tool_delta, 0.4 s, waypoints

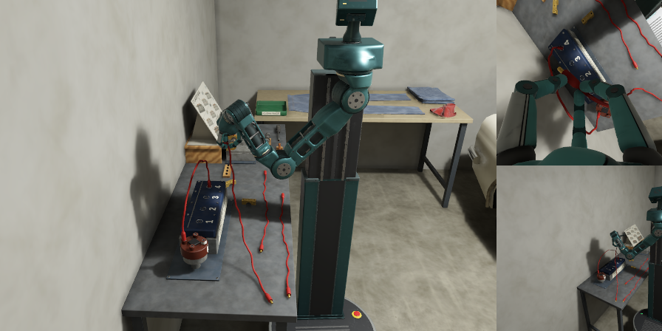R -87 646 1486, -12 92 37, 28 39 -88, 18, tips 0 -31 153, 9 5 150, -9 5 150. Base. Camera 1069, 0 44 90, 100 1 0

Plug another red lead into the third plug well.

R541443591480508519497t500504499i483490488m517490488 B500500500
